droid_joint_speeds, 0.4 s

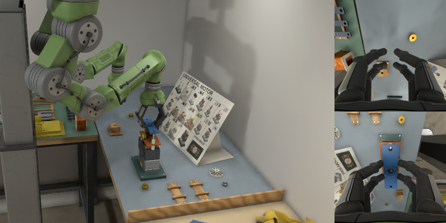R joints -29 -38 76 74 119 148 -33, 365 -41 999, 0 0 -100, -100 -3 0, 28, tips 18 -21 147, 18 24 146, -18 23 146, -18 -21 146. L joints 42 -36 64 73 136 125 -85, 318 410 910, 0 0 -100, 100 1 0, 14, tips 18 15 147, 18 -15 146, -18 -15 147, -18 15 147. Torso joints 823. Base. Camera -24 -1394 1703, 29 86 -42, 96 -29 7

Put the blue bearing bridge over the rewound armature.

[0.00, 0.04, -0.11, 0.04, 0.07, -0.08, 0.06, 0.90, 0.000, 0.000, 0.000, 0.000, 0.000, 0.000, 0.000, 0.000, 0.000, 0.000, 0.000, 0.000, 0.00, 0.00, 0.00, 0.00, 0.00, 0.00, 0.00, 0.89, 0.000, 0.000, 0.000, 0.000, 0.000, 0.000, 0.000, 0.000, 0.000, 0.000, 0.000, 0.000, 0.000, 0.000, 0.000, 0.000]
